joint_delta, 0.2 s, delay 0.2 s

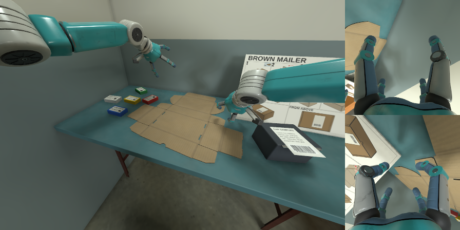R joints 70 15 -86 58 30 -50 -9, 649 -57 854, 70 3 -71, -6 100 -1, 75, tips 0 -44 123, 44 0 123, 0 44 123, -44 0 123. L joints 56 40 -39 59 50 -40 -84, 747 308 1002, 80 -17 -58, 27 96 9, 126, tips 0 73 123, 73 0 123, 0 -73 123, -73 0 123. Torso joints 505. Base. Head 21 35. Camera 159 31 1117, 77 29 -57, 35 -94 0

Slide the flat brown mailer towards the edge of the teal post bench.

R500501500502500499501499t500500500i500500500m500500500r500500500 L470454486369613510370500 B500500500 E500500
